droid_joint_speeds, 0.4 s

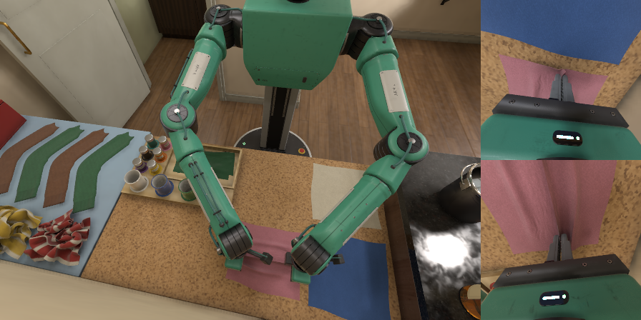R joints 81 9 -100 49 91 -75 -49, 752 -76 14, 0 0 -100, 100 -2 0, 4. L joints 78 13 -94 51 -95 77 -52, 754 111 13, 1 0 -100, 100 -1 1, 2. Torso joints 626. Base. Camera 872 -23 817, -51 -12 -85, -18 98 -3

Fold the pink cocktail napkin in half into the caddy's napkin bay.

[0.00, 0.01, 0.00, 0.01, 0.00, 0.00, 0.01, 0.95, 0.02, 0.01, 0.00, 0.02, 0.00, 0.01, 0.01, 0.99, 0.000, 0.000, 0.000, 0.000]
